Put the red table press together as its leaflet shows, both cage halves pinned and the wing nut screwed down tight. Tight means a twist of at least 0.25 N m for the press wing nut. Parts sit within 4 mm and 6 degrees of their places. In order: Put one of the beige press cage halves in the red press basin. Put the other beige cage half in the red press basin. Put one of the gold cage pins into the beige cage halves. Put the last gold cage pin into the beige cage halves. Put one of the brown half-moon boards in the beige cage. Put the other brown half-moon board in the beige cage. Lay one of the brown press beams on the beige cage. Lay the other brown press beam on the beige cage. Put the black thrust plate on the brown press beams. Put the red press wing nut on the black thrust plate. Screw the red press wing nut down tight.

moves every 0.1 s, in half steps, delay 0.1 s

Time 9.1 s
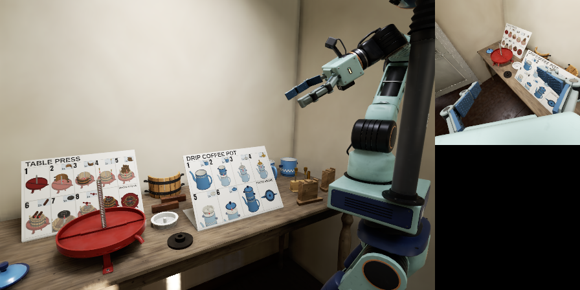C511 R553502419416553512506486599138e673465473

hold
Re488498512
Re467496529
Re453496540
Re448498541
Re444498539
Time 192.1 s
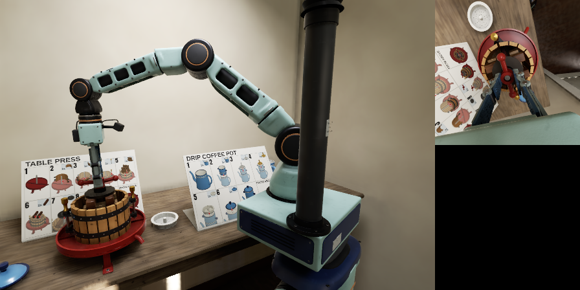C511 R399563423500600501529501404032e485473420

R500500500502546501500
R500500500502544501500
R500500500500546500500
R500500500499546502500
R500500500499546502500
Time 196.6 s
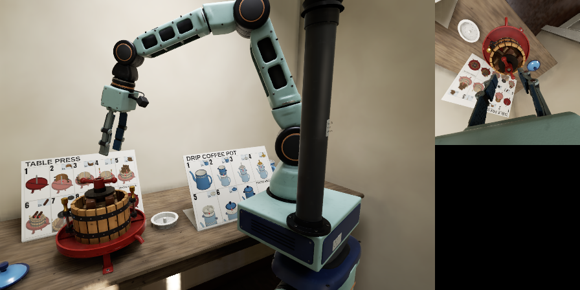C511 R414535421469595505487501401056e521448411

done
